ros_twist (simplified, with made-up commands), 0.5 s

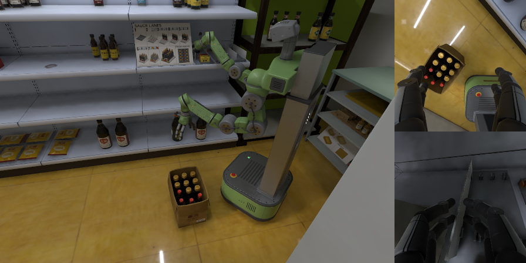R 832 -222 972, 79 -28 -55, -43 -89 -16, 14, tips 19 -16 147, 18 14 146, -18 13 146, -18 -16 147. L 485 288 587, 0 0 -100, -1 -100 0, 126, tips 19 74 147, 18 -74 147, -18 -74 147, -18 74 147. Base. Camera -294 1176 1489, 48 -63 -60, -78 -62 3

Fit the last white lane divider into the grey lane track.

right_twist: {linear: {x: 0.015, y: -0.012, z: -0.044}, angular: {x: 0.00, y: 0.00, z: 0.00}}
right_gripper: {position: 0.013}
right_thumb: {thumb_x: 0.000, thumb_y: 0.000, thumb_z: 0.000}
right_index: {index_x: 0.000, index_y: 0.000, index_z: 0.000}
right_middle: {middle_x: 0.000, middle_y: 0.000, middle_z: 0.000}
right_ring: {ring_x: 0.000, ring_y: 0.000, ring_z: 0.000}
left_twist: {linear: {x: 0.000, y: 0.000, z: 0.000}, angular: {x: 0.00, y: 0.00, z: 0.00}}
left_gripper: {position: 0.126}
left_thumb: {thumb_x: 0.000, thumb_y: 0.000, thumb_z: 0.000}
left_index: {index_x: 0.000, index_y: 0.000, index_z: 0.000}
left_middle: {middle_x: 0.000, middle_y: 0.000, middle_z: 0.000}
left_ring: {ring_x: 0.000, ring_y: 0.000, ring_z: 0.000}
cmd_vel: {linear: {x: 0.000, y: 0.000}, angular: {z: 0.000}}
